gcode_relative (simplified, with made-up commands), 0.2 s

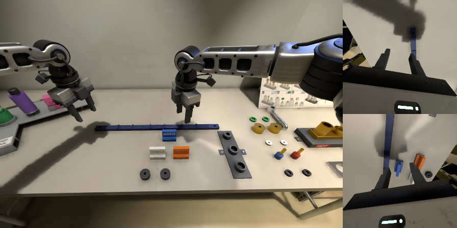R 506 -46 138, 0 1 -100, -90 -43 0, 52. L 496 311 157, 0 0 -100, 93 -37 0, 52. Base. Head 0 42. Camera 124 0 487, 74 0 -67, 0 -100 0

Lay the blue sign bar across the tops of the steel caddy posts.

T1 G91 G1 X17.9 Y-36.5 Z-26.7 A0.2 B0.2 C-7.5 S47.9
T2 G91 G1 X18.6 Y-4.2 Z-32.9 A0.0 B0.4 C7.2 S47.9
